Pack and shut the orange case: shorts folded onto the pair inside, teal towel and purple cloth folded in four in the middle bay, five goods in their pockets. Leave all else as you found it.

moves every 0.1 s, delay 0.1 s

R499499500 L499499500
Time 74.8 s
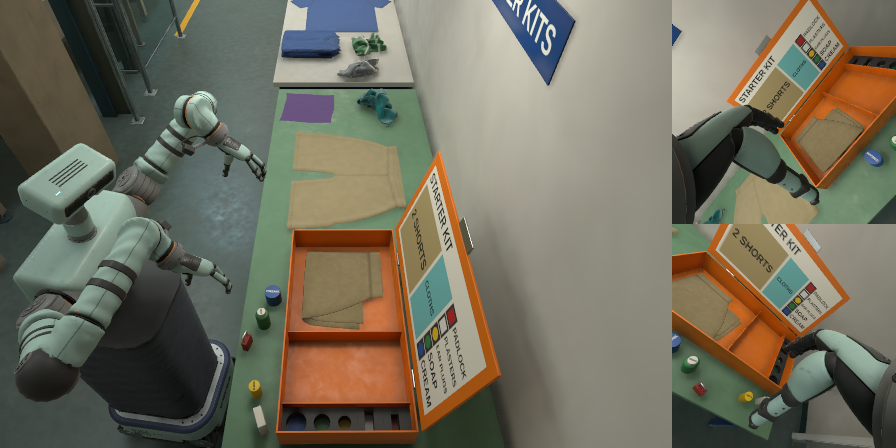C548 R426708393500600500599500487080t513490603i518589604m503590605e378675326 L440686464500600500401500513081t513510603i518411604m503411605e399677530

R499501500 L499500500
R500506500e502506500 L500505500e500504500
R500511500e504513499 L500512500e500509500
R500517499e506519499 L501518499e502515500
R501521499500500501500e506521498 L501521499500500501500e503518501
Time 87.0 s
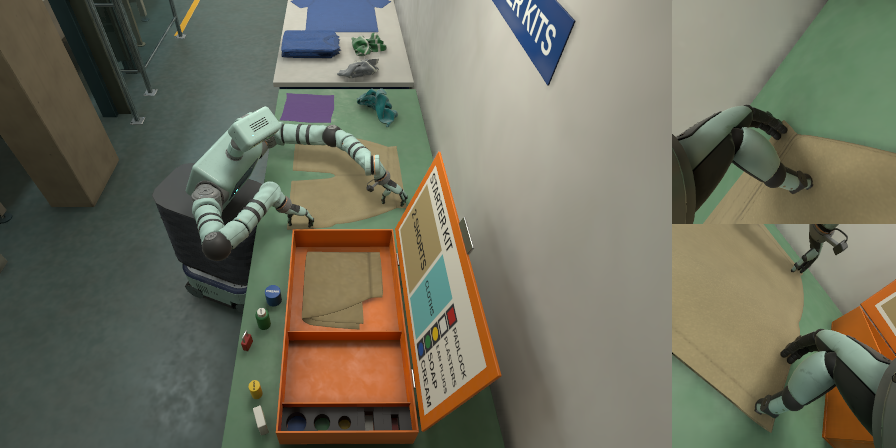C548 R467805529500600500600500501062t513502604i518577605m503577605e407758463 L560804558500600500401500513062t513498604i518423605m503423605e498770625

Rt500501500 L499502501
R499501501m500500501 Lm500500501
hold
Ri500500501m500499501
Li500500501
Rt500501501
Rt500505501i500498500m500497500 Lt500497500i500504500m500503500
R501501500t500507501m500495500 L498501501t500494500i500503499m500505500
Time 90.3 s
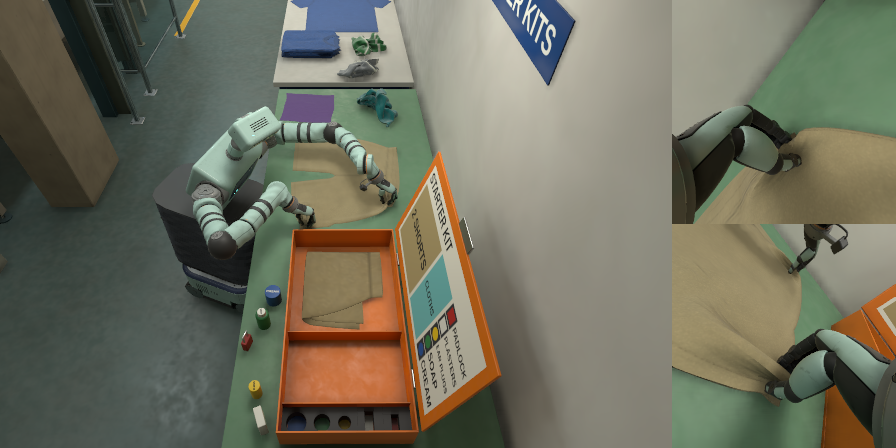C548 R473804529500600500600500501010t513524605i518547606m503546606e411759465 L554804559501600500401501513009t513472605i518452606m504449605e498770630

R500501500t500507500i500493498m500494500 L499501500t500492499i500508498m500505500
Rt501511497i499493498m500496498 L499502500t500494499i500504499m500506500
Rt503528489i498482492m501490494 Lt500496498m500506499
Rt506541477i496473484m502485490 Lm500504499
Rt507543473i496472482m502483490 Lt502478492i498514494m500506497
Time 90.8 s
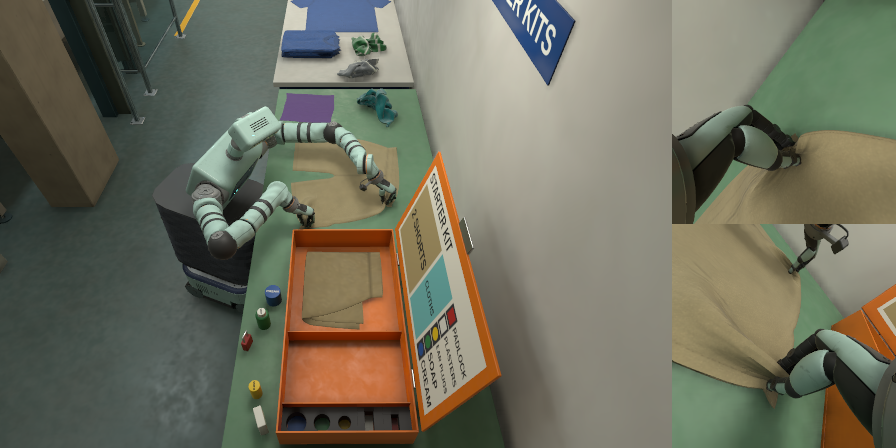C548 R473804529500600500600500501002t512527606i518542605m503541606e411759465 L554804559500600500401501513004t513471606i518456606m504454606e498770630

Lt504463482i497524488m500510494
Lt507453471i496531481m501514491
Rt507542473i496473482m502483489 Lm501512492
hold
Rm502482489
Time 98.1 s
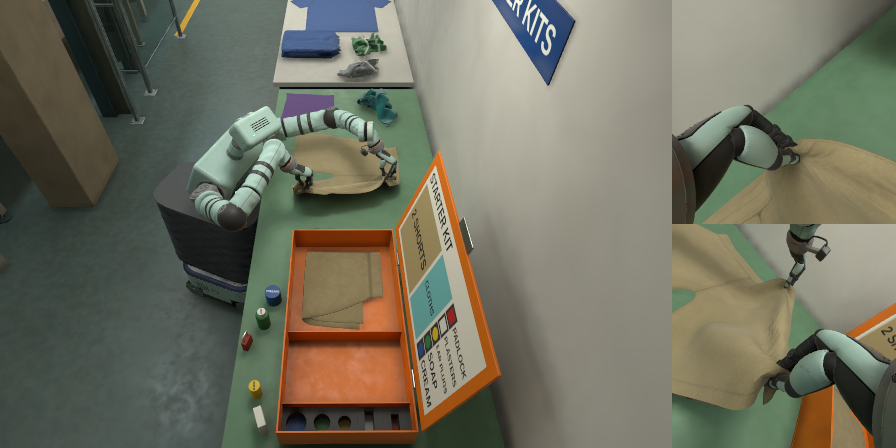C548 R473771548500600501600500501000t513530605i518540605m503540606e419740481 L553781573497597475401500513000t512469605i519458606m504458604e497763650

B481547500
B481546500
B485538500
B490525500
B496511500
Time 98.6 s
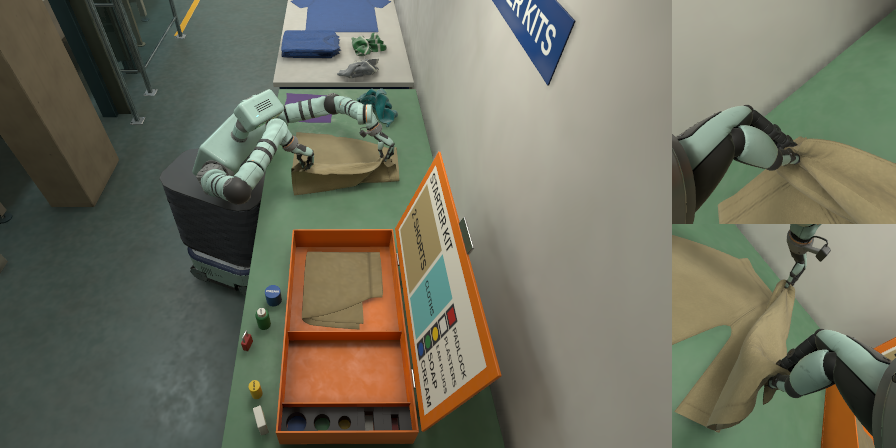C548 R472770574500600499600500501000t513530605i518540605m503540606e419740506 L553780599497596474401500513000t512469605i519458606m504458604e497763675

hold
hold
hold
hold
hold
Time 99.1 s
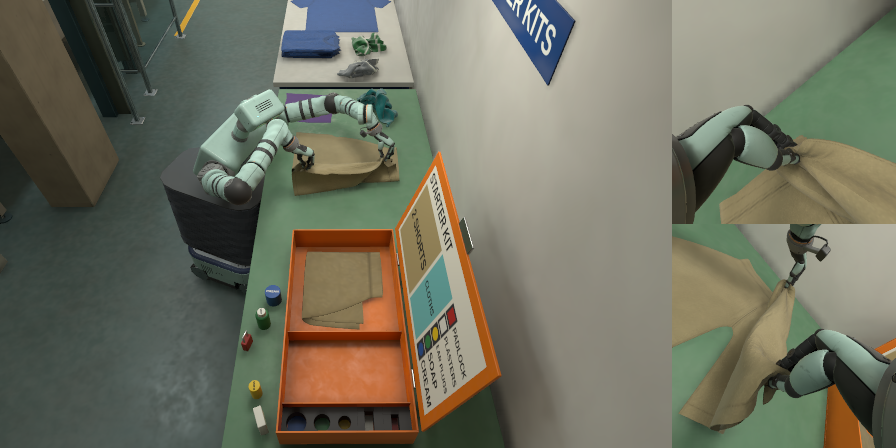C548 R473771575500600500600500501000t513530605i518540605m503540606e419740508 L553781600496597475401500513000t512469605i519458606m504458604e498763677

hold
hold
hold
R499497501 L498497502496500500500
R498496501499500500500 L498496504492500501500
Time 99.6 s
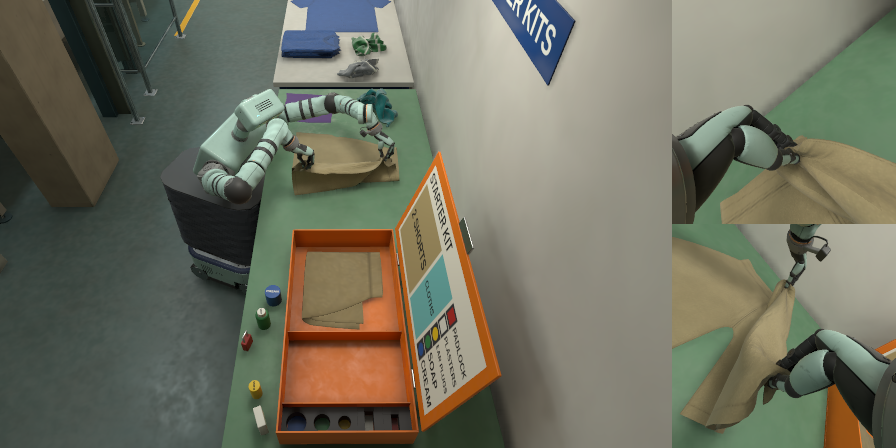C548 R473771576500600500600500501000t513530605i518540605m503540606e419740508 L553781600496596474401500513000t512469605i519458606m504458604e498763678

R498496501498500500500 L499496505490500501500
R499496501498500500500 L499496504489500501500
R499495500 L499496505487500502500
R499495500498500500500 L499496505486500502500
R499495501 L499496505486500502500
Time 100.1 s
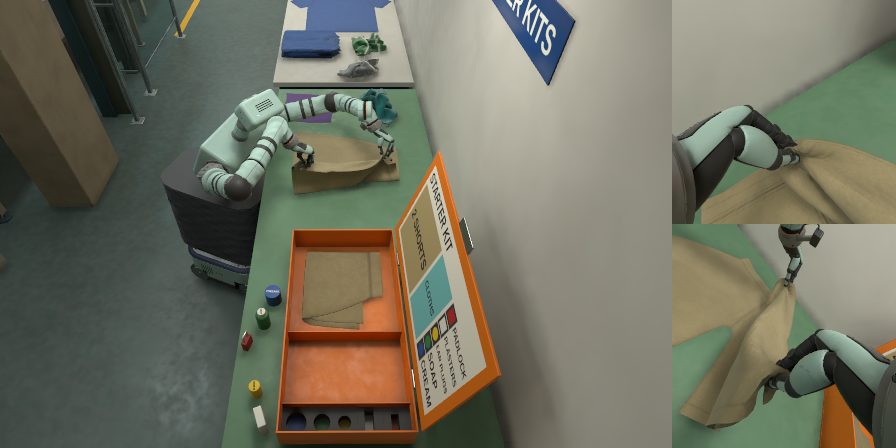C548 R473769576500600497600500501000t513530605i518540605m503540606e419739509 L553779602494588454401500513000t512469605i519458606m504458604e497766685

R498495501498500500500 L499496505486500502500
R498495500498500500500 L499496504486500502500
R499495500498500500500 L499496505487500502500
R499496500498500500500 L499496504488501502500
R498496500 L499496504488500501500
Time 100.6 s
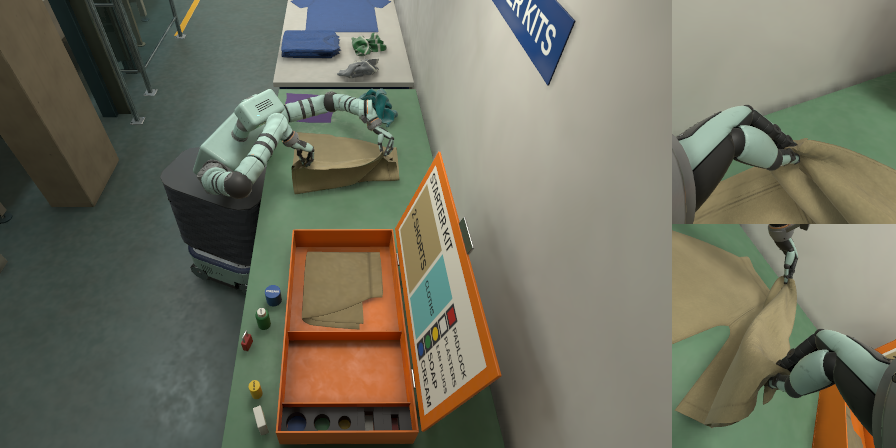C548 R473767576500600493600500501000t513530605i518540605m503540606e419737511 L553777604491573433401500513000t512469605i519458606m504458604e495772694

R498496500499500500500 L498497503489500501500
R499496500 L499497503491500501500
R499497500499500500500 L499498501495500501500
hold
hold
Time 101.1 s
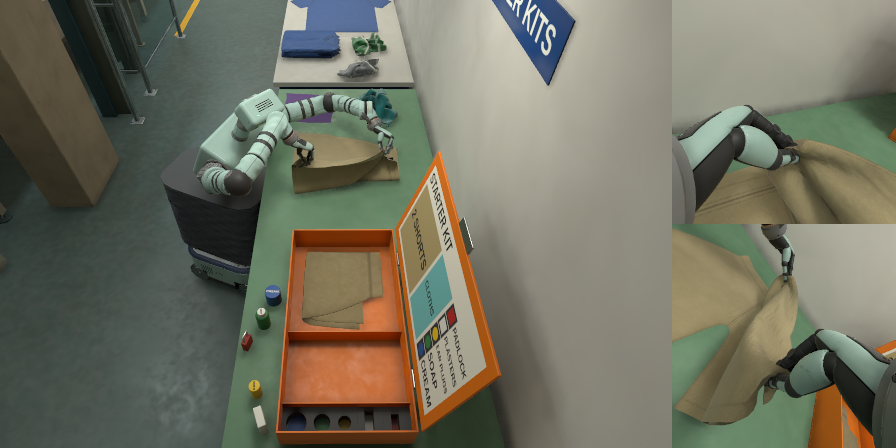C548 R473766576500600491600500501000t513530605i518540605m503540606e419735512 L553776605490562422401500513000t512469605i519458606m504458604e493776699

hold
hold
hold
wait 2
L498497499
L498497498 B500501500
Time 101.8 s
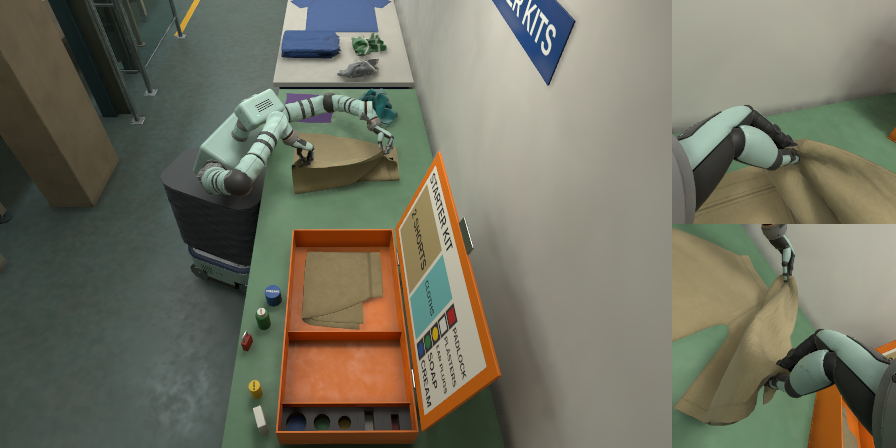C548 R473766576500600491600500501000t513530605i518540605m503540606e419735512 L553776605490562422401500513000t512469605i519458606m504458604e494776699

L499498498 B499502500
L499498497 B498503500
L498498496 B498504500
L498498495 B498506500
L499498493 B498507500
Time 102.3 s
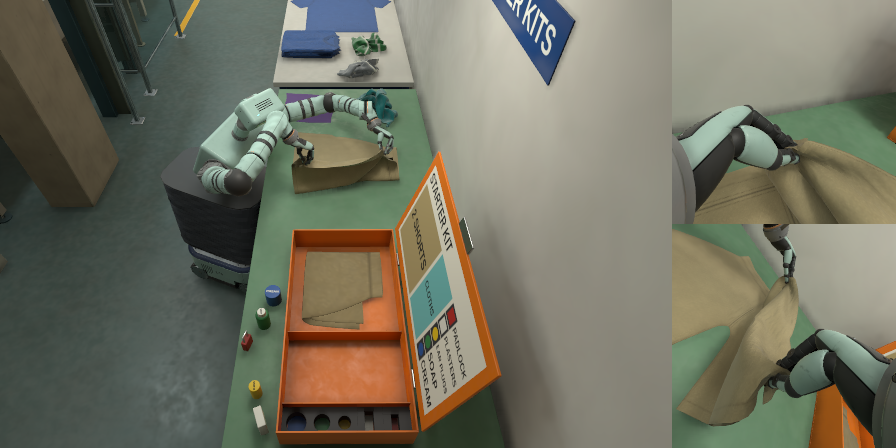C548 R472766577500600491600500501000t513530605i518540605m503540606e419735513 L552776604490562422401500513000t512469605i519458606m504458604e494776699

L500498493 B497507500
L499498492 B497508500
L498498490 B496509500
L499498490 B496510500
L498498489 B496510500
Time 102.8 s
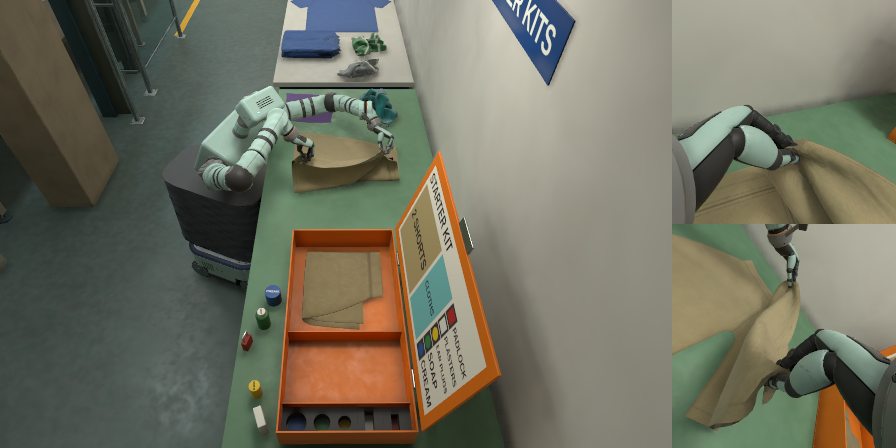C548 R473766582500600491600500501000t513530605i518540605m503540606e419735518 L553776604490562422401500513000t512469605i519458606m504458604e495776700

L499498488 B495511500
L499499487 B495512500
L498498487 B495513500
L499498486 B495514500
L499498485 B494514500
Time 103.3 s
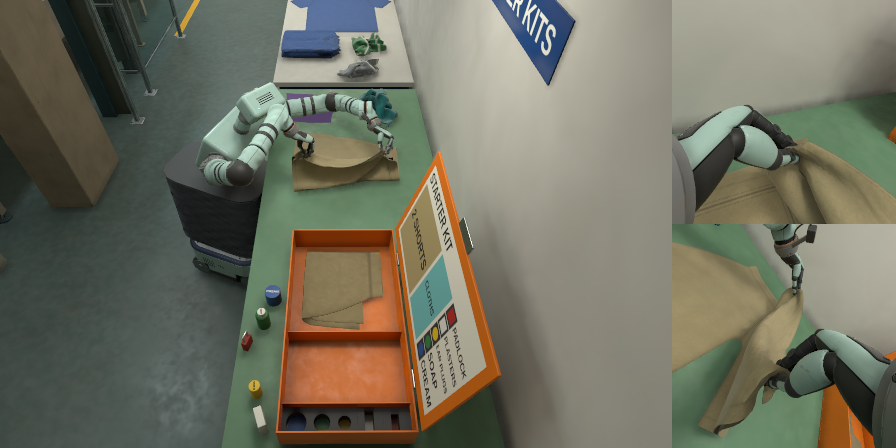C548 R472766589500600491600500501000t513530605i518540605m503540606e419735525 L552776604489562422401500513000t512469605i519458606m504458604e497776701

L498498485 B494514500
L498497484 B494514500
L498498484 B494515500
L499499484 B494515500
L499498484 B494515500
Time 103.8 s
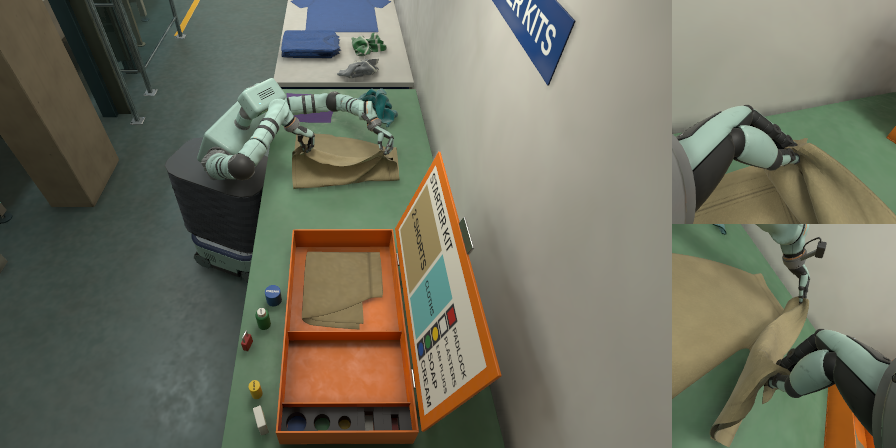C548 R472766597500600491600500501000t513530605i518540605m503540606e419735534 L552776604489562422401500513000t512469605i519458606m504458604e499776702

L498498483 B494516500
L498498484 B494516500
L499498485 B494515500
L499498484 B494515500
L498498483 B494515500
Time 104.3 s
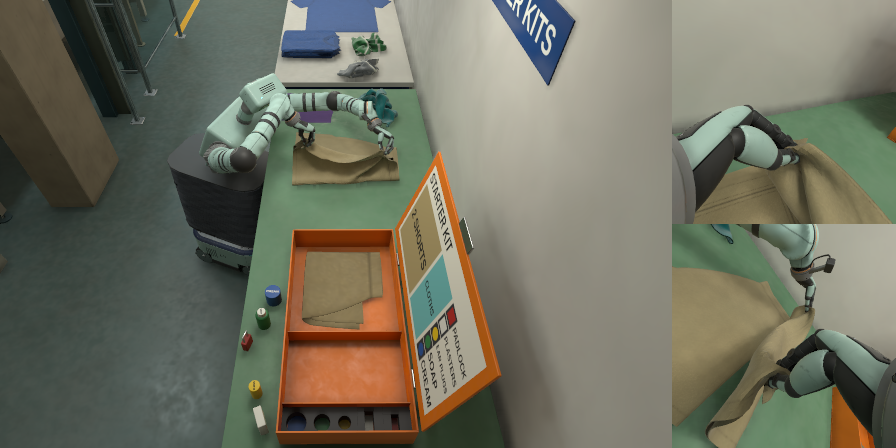C548 R473766606500600491600500501000t513530605i518540605m503540606e419735543 L553776604489562422401500513000t512469605i519458606m504458604e499776702

L498498485 B494515500
L499498486 B494514500
L498498486 B494514500
L498498485 B494513500
L499498487 B495513500
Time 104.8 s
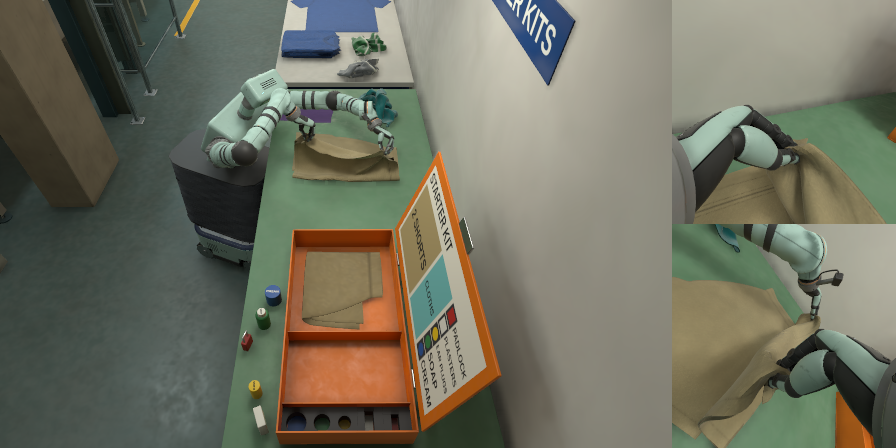C548 R472766615500600491600500501000t513530605i518540605m503540606e419735552 L553776604489562422401500513000t512469605i519458606m504458604e499775703

L498498487 B495512500
L499499488 B495511500
L498498489 B496511500
L498498490 B496510500
L499499492 B496509500
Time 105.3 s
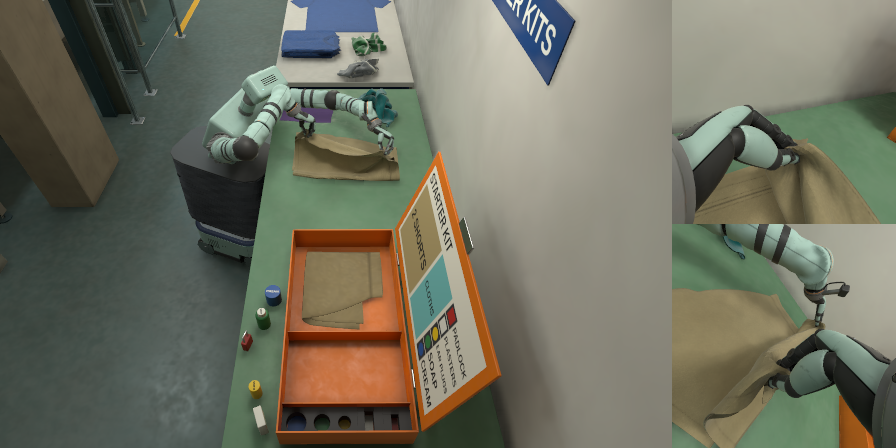C548 R472766622500600491600500501000t513530605i518540605m503540606e419735559 L553776604490562422401500513000t512469605i519458606m504458604e498774702

L498498492 B497508500
L498497493 B497507500
L499499493 B497506500
L499498495 B498506500
L498497497 B498505500
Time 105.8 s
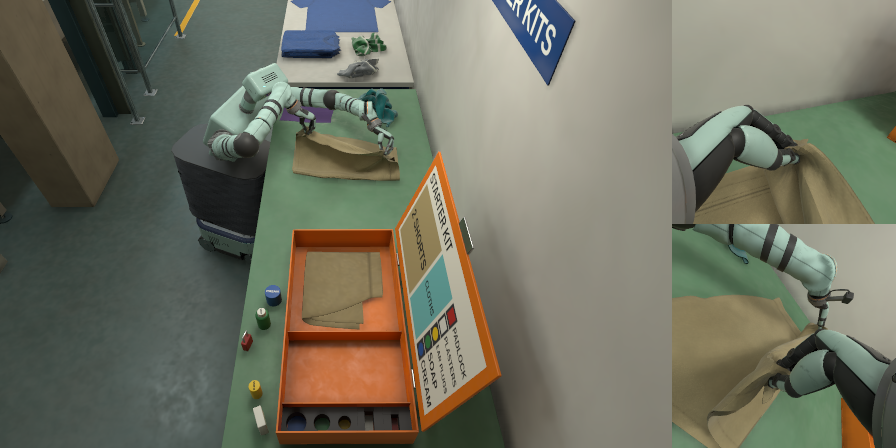C548 R472766627500600491600500501000t513530605i518541605m503540606e419735564 L553776604489562422401500513000t512469605i519458606m504458604e496773701

Rt506542473 L498499498 B499503500
L498499498 B499502500
hold
hold
hold
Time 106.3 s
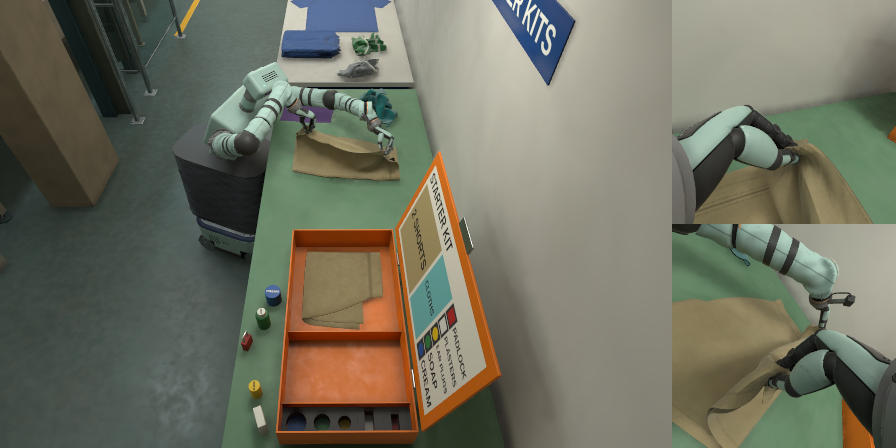C548 R472766629500600491600500501000t513530605i518541605m503540606e419735566 L553776604490562422401500513000t512469605i519458606m504458604e496773702

hold
hold
L498498501
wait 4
R499510502495500500500 L499506502495498500500
R499522503490500500500 L499514503490497501500
R499526504489500500500 L499517504488497501500
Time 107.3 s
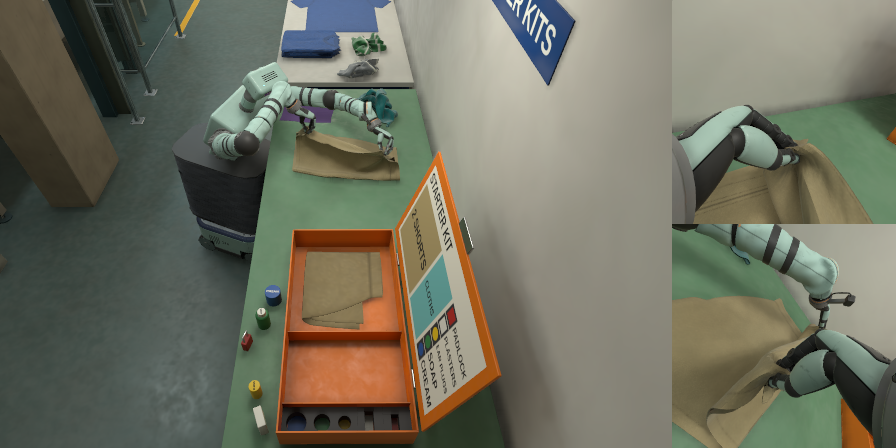C548 R472768629500599488600500501000t513530605i518541605m503540606e419735566 L553777604491560420401500512000t512469605i519458606m504458604e496775703

R499524503490500500500 L499515503489497501500
R498514502493500500500 L498508502493498501500
hold
hold
hold
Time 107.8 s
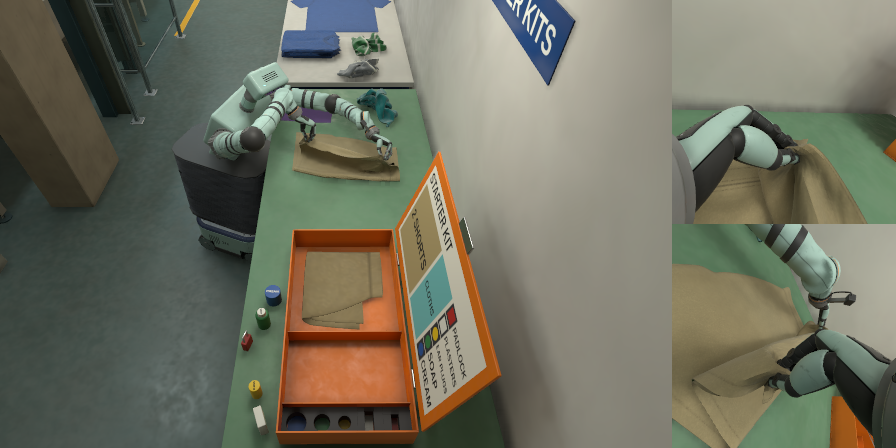C548 R472778630500596474600500501000t513531605i518541605m503540606e423734570 L553784605493547412400500508000t512469605i519458606m504457604e498783708

hold
B498504500
B494515500
B489529500
B485540500
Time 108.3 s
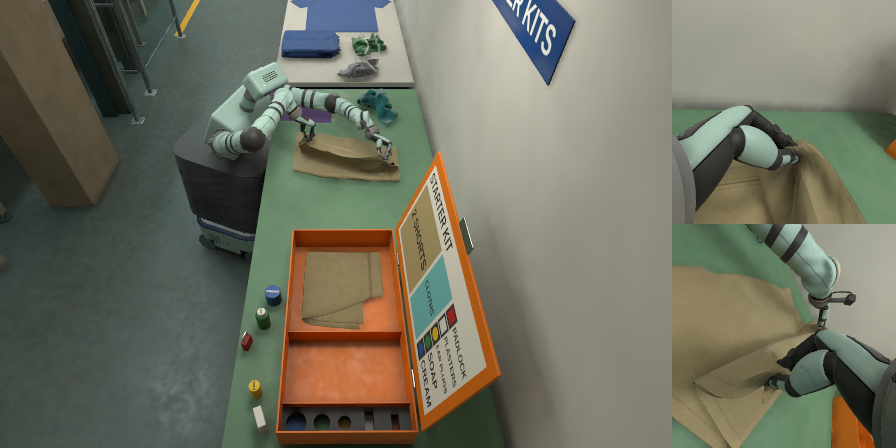C548 R472779630500597474600500501000t513531605i518541605m503540606e423734573 L553784605493547412400500508000t512469605i519458606m504457604e498783712

B482547500
B482547499
B485540499
B489529500
B494515500
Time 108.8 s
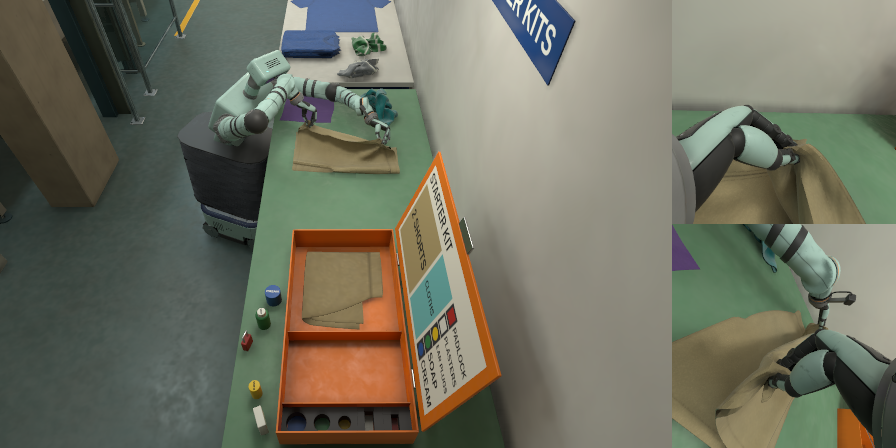C548 R472778659500596473600500501000t513531605i518541605m503540606e423734598 L553783634493546412400500508000t512469605i519458606m504457604e498783736

hold
R498499496 L497499496
hold
hold
hold
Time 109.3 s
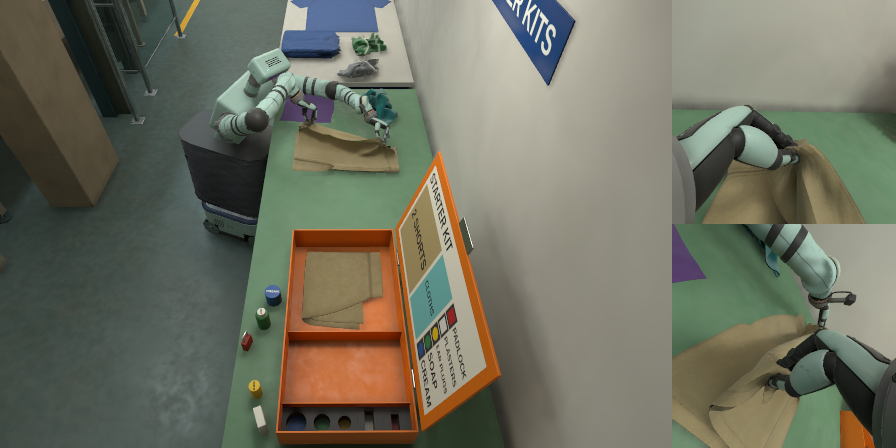C548 R472779661500597474600500501000t513531605i518541605m503540606e423734602 L553784636493547412400500508000t512469605i519458606m504457604e498783740

hold
hold
hold
R499499501 L498498501
R498504505496501500500 L498500505499499500500
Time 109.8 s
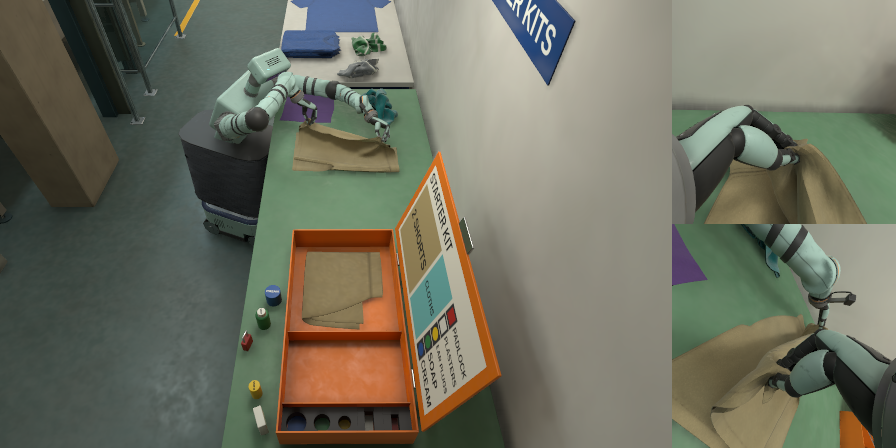C548 R472779661500597474600500501000t513531605i518541605m503540606e423734602 L553784636493547412400500508000t512469605i519458606m504457604e498783740

R498510510492502500500 L497504508498498500500
R498513514490503500500 L497507510497498500500
R498516514489504500500 L498508510497497500500
R498518514488504500500 L498510510497497500500
R499519513488504501500 L498512510497498500500
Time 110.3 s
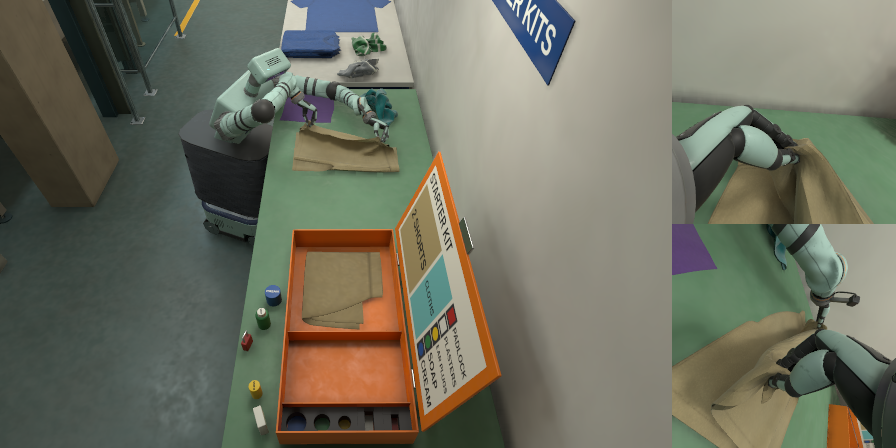C548 R472785666498592460600500496000t513531604i518541605m503540606e430731613 L552787640496544410400500504000t512469605i519458606m504457604e499787745

R499519512489504501500 L498513509497498500500
R499518511490504501500 L498513508497497500500
R499516510491503501500 L498513507497498500500
R499493497503498500500 L499497501500500500500
hold
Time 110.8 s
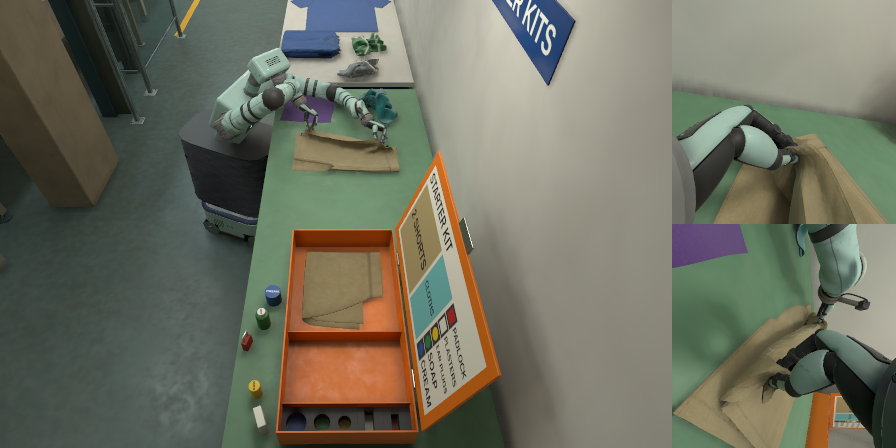C548 R472796672493581442599500489000t513531604i518541605m503540606e438729633 L552792643499540408400500502000t512469605i519458606m504457604e498793749

L499499499
hold
hold
hold
hold
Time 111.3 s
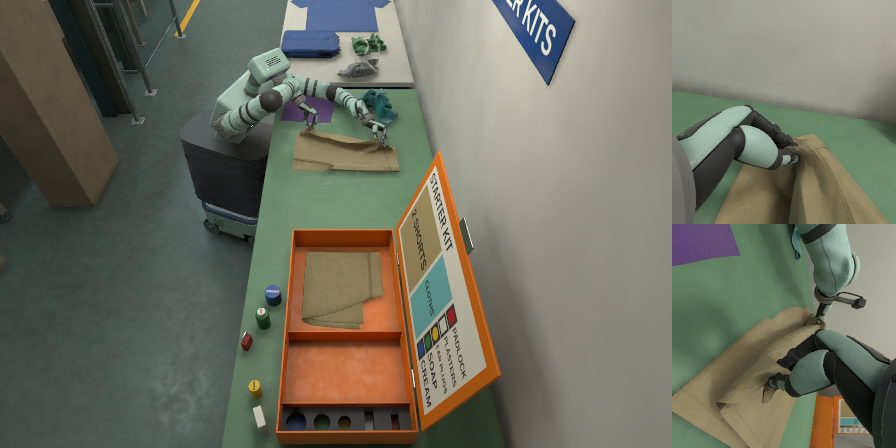C548 R472792670495585447600500491000t513531604i518541605m503540606e435729627 L552792643499540409400500502000t512469605i519458606m504457604e498793749

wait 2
L499498500e501490500
Le503477503
Le503471503
L498497500e502471502
Le501472499
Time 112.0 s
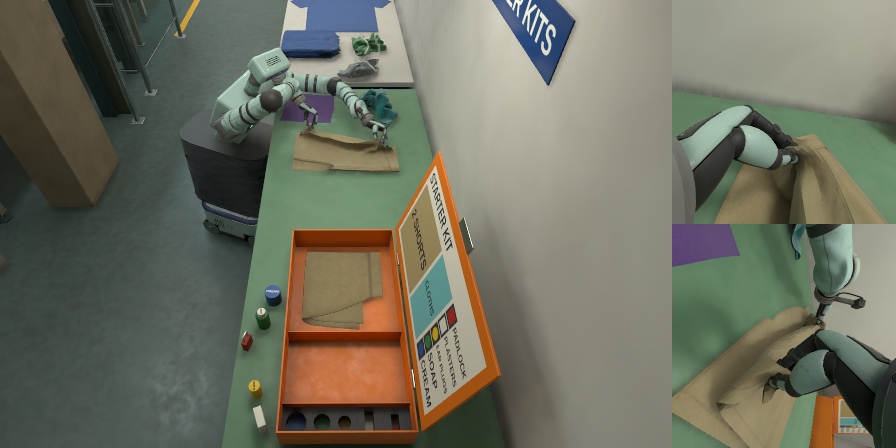C548 R472792670495585447600500491000t513531604i518541605m503540606e435729627 L552792643499540408400500502000t512469605i519458606m504457604e499784751

Le500473497
Le498474496
Le498483495
hold
hold
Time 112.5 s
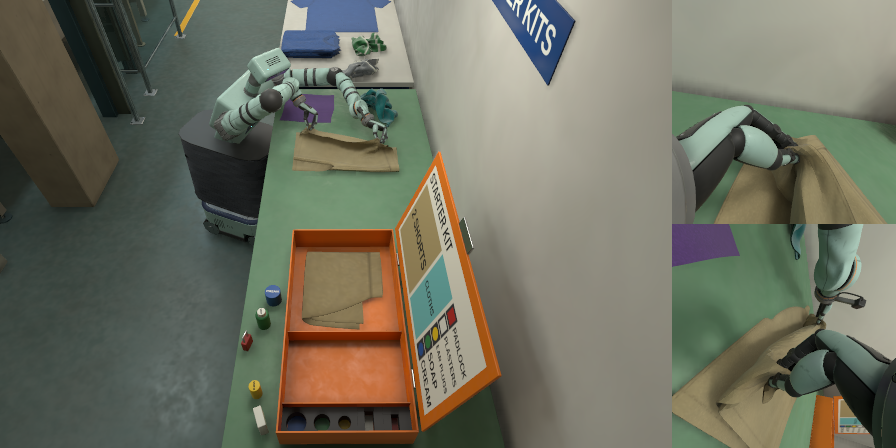C548 R472792670495585447600500491000t513531604i518541605m503540606e435729627 L552791643499540408400500502000t512469605i519458606m504457604e499770751

hold
hold
hold
R498490495503499499500 L498495498502501499500
R498483489507498499500 L498491495505501499500
R498479485510497499500 L498489493507501500500
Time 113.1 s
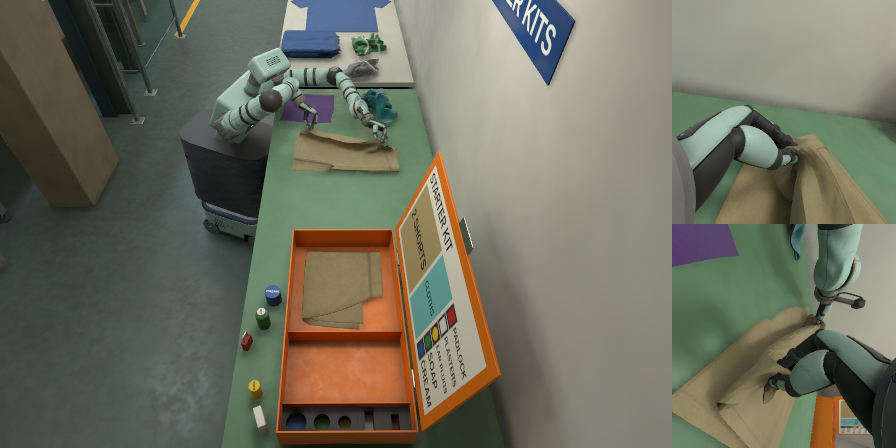C548 R472791669496586448600500492000t513531604i518541605m503540606e434728625 L552791643498541409400500502000t512469605i519458606m504457604e499769751

R498476483511497500500 L498488493507501500500e494478483
R498475483511497500500 L499488493507501499500e493480482
R498476483510497499500 L499487494507502499500e494484481
R499478485509497499500 L498488494507502500500e494489483
R499482488508497500500 L498490495506501500500e495495487
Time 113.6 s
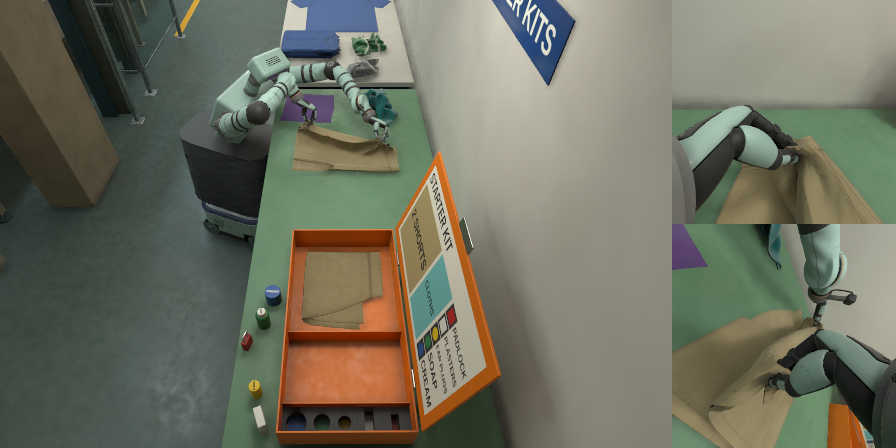C548 R472779661500594467600500498000t513531604i518541605m503540606e423731606 L552786639496553415400501505000t512469605i519458606m504457604e496757743

R499489494505498500500 L497494498e498499491
R499496499
R499498501
hold
hold
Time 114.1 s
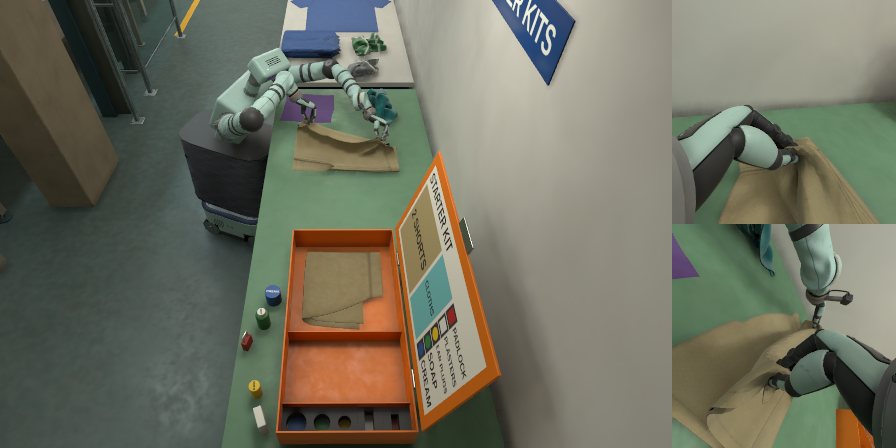C548 R472775658500597474600500501000t513531604i518541605m503539606e419733600 L552784638495557418400500506000t512469605i519458606m504457604e495755740

hold
hold
L498499501
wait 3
B500499500
B504491500
B509478500
B513467501
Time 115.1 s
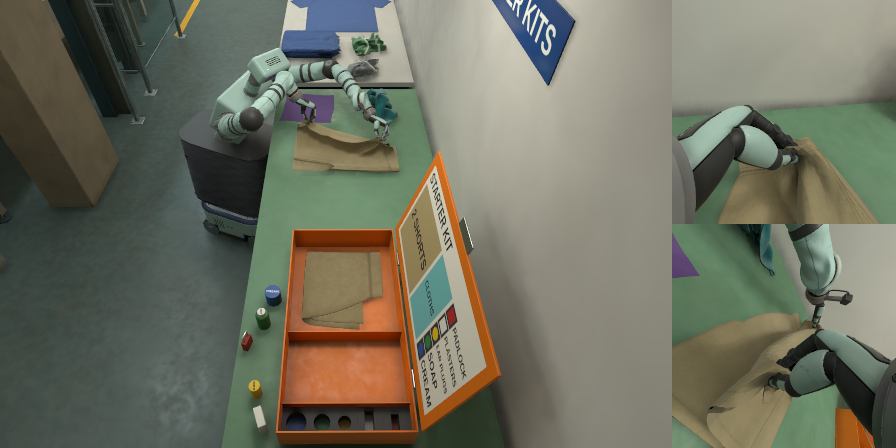C548 R471775657500597474600500501000t513531604i518541605m503539606e419733598 L552784638495557418400500506000t512469605i519458606m504457604e495755739

B514465501
B511473500
B505488500
hold
hold
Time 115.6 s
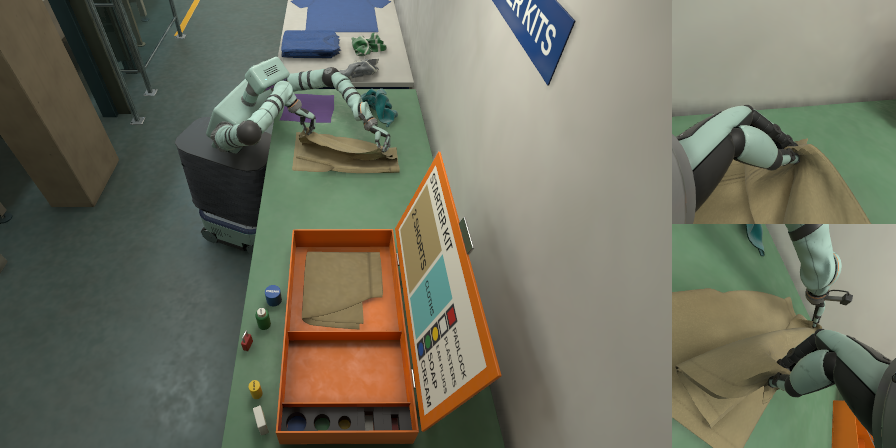C548 R472775638500597475600500501000t513531604i518541605m503539606e419733583 L552785619495558419400500506000t512469605i519458606m504457604e495755724

hold
hold
hold
hold
hold
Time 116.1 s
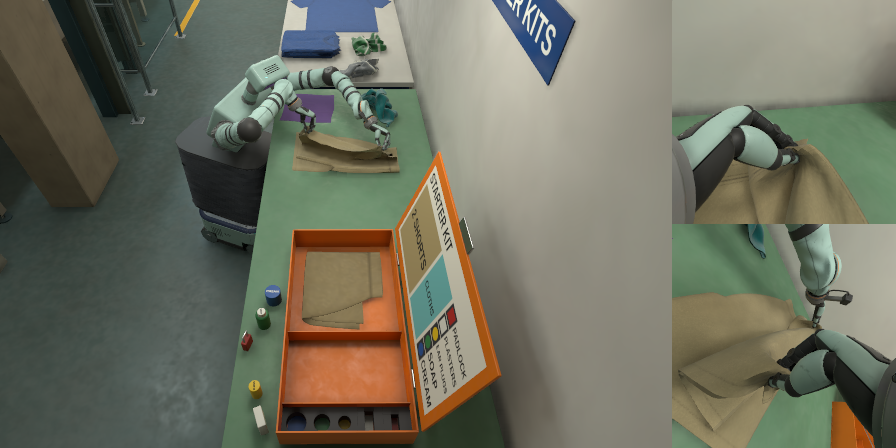C548 R472775641500597474600500501000t513531604i518541605m503539606e419733583 L552784621495557418400500506000t512469605i519458606m504457604e495755724

hold
hold
hold
R499486492503500500500 L498491498
R499474483507500500500 L498484496
